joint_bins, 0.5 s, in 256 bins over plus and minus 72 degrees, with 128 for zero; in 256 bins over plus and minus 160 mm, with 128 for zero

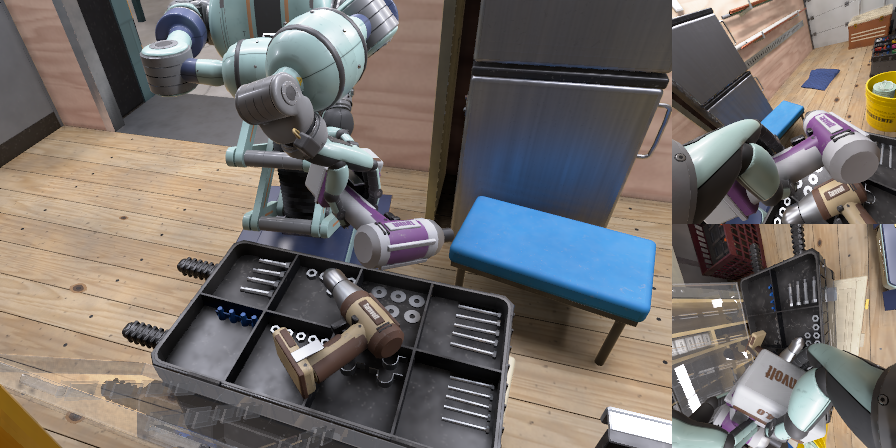R joints 93 -14 -90 83 -141 79 58, 559 270 811, 82 57 -1, 18 -28 -94, 68, tips 15 8 125, 21 92 127, 4 92 125, -13 92 121. L joints 111 10 -130 34 107 -113 151, 659 296 806, 16 5 -99, 71 -70 8, 19, tips 17 -30 123, 22 -66 126, 4 -62 125, -10 -62 121. Torso joints 104. Camera 1189 404 1252, -74 -19 -65, -20 98 -6

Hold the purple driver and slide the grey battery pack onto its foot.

129 133 128 140 128 134 132 141 128 128 128 128 128 128 128 128 128 128 128 128 128 128 128 129 128 128 128 11 128 128 128 128 128 128 128 128 128 128 128 128 128
